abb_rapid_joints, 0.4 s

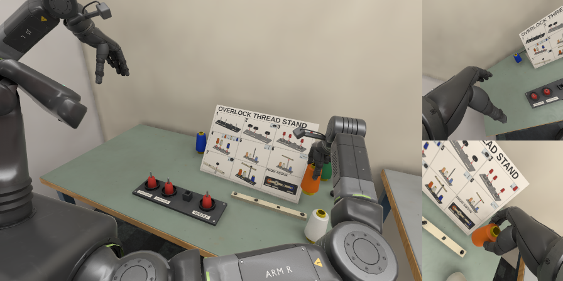R joints 108 65 -71 68 84 -73 -3, 631 -502 904, 0 0 -100, 100 8 0, 39, tips 15 18 124, 23 73 126, 6 72 126, -10 41 57, -22 40 52. L joints 149 29 -80 78 -86 104 -129, 517 134 1180, 0 0 -100, -100 0 0, 96, tips 15 12 123, 21 -106 124, 4 -106 125, -13 -107 122, -28 -104 102. Torso joints 124. Base. Camera -48 -371 1333, 84 28 -47, 32 -95 1
T_ROB_R: MoveAbsJ [107.7,64.9,-71.0,67.7,84.2,-73.0,-3.1], vmax, fine, tool0;
T_ROB_R: g_MoveTo 39.3;
T_ROB_R: Set_thumb [15.4,18.4,124.5];
T_ROB_R: Set_index [23.2,73.1,125.6];
T_ROB_R: Set_middle [5.7,72.2,125.5];
T_ROB_R: Set_ring [-9.7,41.1,57.2];
T_ROB_R: Set_little [-21.6,40.5,52.0];
T_ROB_L: MoveAbsJ [149.4,28.8,-80.3,78.3,-86.2,104.2,-129.5], vmax, fine, tool0;
T_ROB_L: g_MoveTo 96.0;
T_ROB_L: Set_thumb [15.1,12.0,123.1];
T_ROB_L: Set_index [21.1,-105.7,124.2];
T_ROB_L: Set_middle [4.0,-106.2,125.3];
T_ROB_L: Set_ring [-12.5,-106.9,121.5];
T_ROB_L: Set_little [-28.1,-104.4,102.2];
Set_torso [124.0];
Set_base [0.0,0.0,0.0];

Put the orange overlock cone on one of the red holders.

T_ROB_R: MoveAbsJ [106.8,68.4,-68.9,90.0,83.0,-76.6,12.1], vmax, fine, tool0;
T_ROB_R: g_MoveTo 24.5;
T_ROB_R: Set_thumb [17.0,41.4,119.5];
T_ROB_R: Set_index [22.8,62.4,123.5];
T_ROB_R: Set_middle [5.6,60.6,121.6];
T_ROB_R: Set_ring [-9.8,41.3,56.9];
T_ROB_R: Set_little [-21.6,41.5,51.0];
